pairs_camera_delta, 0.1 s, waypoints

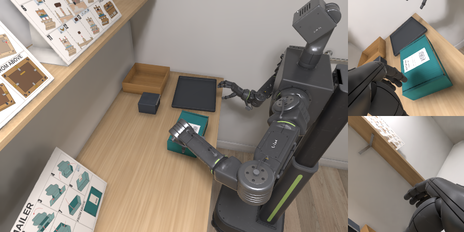R 265 -134 1269, -87 12 47, -40 -75 -54, 67, tips 13 -1 105, 18 79 105, 3 79 105, -11 80 102, -23 78 91. L 41 115 987, 0 73 69, -3 69 -73, 74, tips 12 4 105, 18 -83 105, 4 -83 105, -11 -82 102, -23 -82 89. Base. Camera 1763, 1 -73 -69

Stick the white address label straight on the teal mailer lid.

done
